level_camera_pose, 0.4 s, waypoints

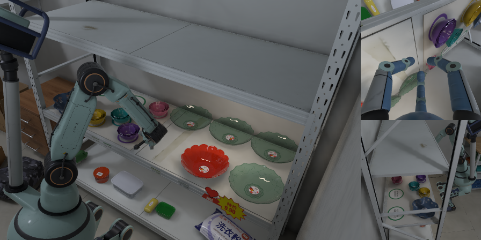R -118 954 1187, -18 69 70, -17 -73 66, 32, tips 0 -24 147, 20 12 147, -21 12 147. Base. Camera 1070, 2 58 82, 100 -4 0
R470739547482569570483427566032t500500500i500500500m500500500 B500500500

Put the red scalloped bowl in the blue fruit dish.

R498738521501568573501427568032
